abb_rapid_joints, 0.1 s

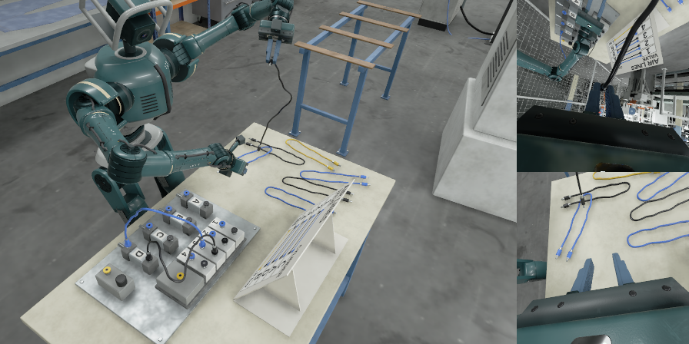R joints 97 35 -115 107 110 -29 -30, 438 1 133, 6 67 -74, 100 -8 1, 35. L joints 124 53 -90 89 140 -71 148, 471 143 503, 20 -78 -60, 97 25 -1, 11. Torso joints 450. Base. Camera 877 -943 1038, -27 70 -66, 91 41 6
T_ROB_R: MoveAbsJ [96.7,35.3,-114.7,106.6,109.8,-29.1,-29.8], vmax, fine, tool0;
T_ROB_R: g_MoveTo 35.0;
T_ROB_L: MoveAbsJ [123.6,53.2,-90.2,89.2,140.2,-71.1,148.1], vmax, fine, tool0;
T_ROB_L: g_MoveTo 11.3;
Set_torso [450.1];
Set_base [0.0,0.0,0.0];

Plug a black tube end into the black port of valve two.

T_ROB_R: MoveAbsJ [96.7,38.6,-113.9,107.8,110.6,-30.8,-31.7], vmax, fine, tool0;
T_ROB_L: MoveAbsJ [124.5,49.3,-91.2,88.2,137.7,-69.7,152.0], vmax, fine, tool0;
T_ROB_L: g_MoveTo 0.0;
